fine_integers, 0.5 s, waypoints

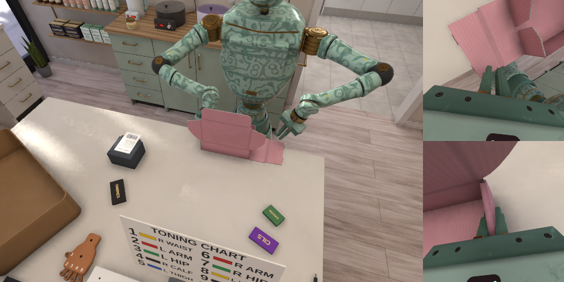R 493 -158 26, 56 0 -83, 2 -100 1, 9. L 405 185 65, 9 -37 -92, -61 -76 24, 9. Base. Camera 1247 109 938, -63 -19 -76, -28 96 -1
49256,-15849,2554,29983,317,9228,891,40505,18539,6544,26555,-8747,2939,922,0,0,0

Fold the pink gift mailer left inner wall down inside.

49340,-16028,1686,29734,273,9538,460,38980,22739,3625,26154,-80,4005,22,5,1,-1
